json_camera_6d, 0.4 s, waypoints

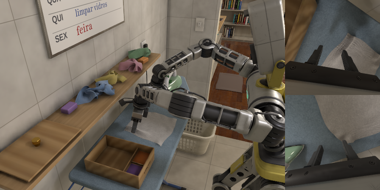R 55 41 1341, -16 78 61, -62 40 -67, 56. L -38 153 1148, -20 83 52, 12 -50 86, 56. Base. Camera 1653, -2 -87 -50
{"right": {"position": [0.055, 0.041, 1.341], "rotation": [0.766, 0.484, -0.422, -0.622, 0.396, -0.675], "gripper": 0.056}, "left": {"position": [-0.038, 0.153, 1.148], "rotation": [-0.971, -0.239, 0.001, 0.124, -0.503, 0.855], "gripper": 0.056}, "base": [0.000, 0.000, 0.000]}

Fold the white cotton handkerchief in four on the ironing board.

{"right": {"position": [0.073, 0.043, 1.338], "rotation": [0.486, 0.468, -0.738, -0.874, 0.258, -0.412], "gripper": 0.056}, "left": {"position": [-0.022, 0.156, 1.142], "rotation": [-0.963, 0.108, -0.246, -0.267, -0.479, 0.836], "gripper": 0.056}, "base": [0.000, 0.000, 0.000]}
